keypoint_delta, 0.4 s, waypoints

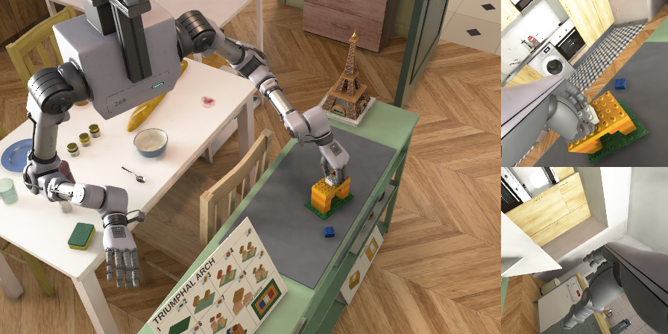R -356 1253 802, -4 71 -70, 47 -61 -64, 96, tips 15 -12 123, 26 105 124, 5 106 125, -16 106 122, -40 102 103. L 242 1438 1309, 1 100 -1, -67 2 74, 25, tips 14 -27 124, 22 -67 125, 5 -67 125, -12 -42 56, -28 -40 52. Base. Camera 2356, -2 72 69, 100 3 0

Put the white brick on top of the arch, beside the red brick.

R499500500 L500499500497500504503500497t500501500i500499500m500499500r500501500l500500500
